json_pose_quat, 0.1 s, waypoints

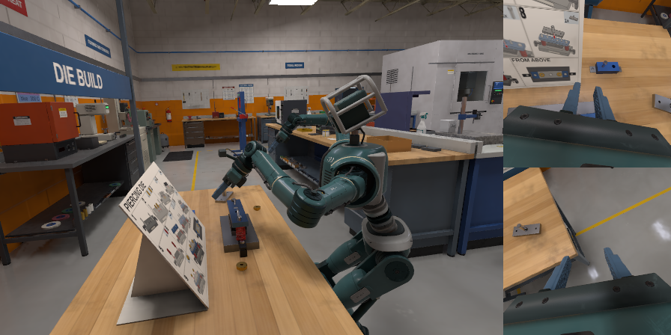R 442 -296 186, 63 11 -77, 18 -98 1, 62. L 512 326 132, 68 12 -72, 18 -98 0, 26. Base. Camera 130 1196 445, 27 -94 -23, -96 -27 -4
{"right": {"position": [0.442, -0.296, 0.186], "rotation": [0.026, -0.937, -0.087, -0.337], "gripper": 0.062}, "left": {"position": [0.512, 0.326, 0.132], "rotation": [0.032, -0.924, -0.083, -0.373], "gripper": 0.026}, "base": [0.000, 0.000, 0.000]}

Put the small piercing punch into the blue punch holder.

{"right": {"position": [0.441, -0.296, 0.186], "rotation": [0.026, -0.937, -0.089, -0.337]}, "left": {"position": [0.541, 0.319, 0.124], "rotation": [0.032, -0.923, -0.085, -0.374]}}
